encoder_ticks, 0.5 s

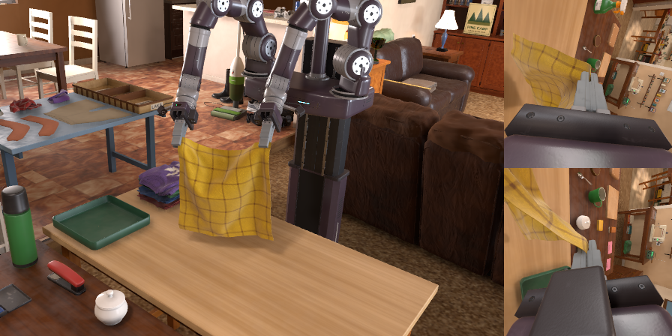R joints 6 30 40 96 -45 -39 -67, 550 -137 1171, 66 38 -64, 63 18 76, 5. L joints -36 -5 75 93 74 -44 -122, 430 106 1196, 71 31 -63, 64 7 76, 2. Torso joints 982. Base. Camera 1546 858 1711, -75 -53 -40, -60 80 5
2111,2384,2498,3142,1533,1607,1282,5,1642,1986,2902,3108,2890,1548,655,2,982,0,0,2048

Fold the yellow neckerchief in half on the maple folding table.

2123,2371,2475,3143,1459,1640,1261,0,1599,2024,2874,3081,3029,1545,724,0,982,0,0,2048
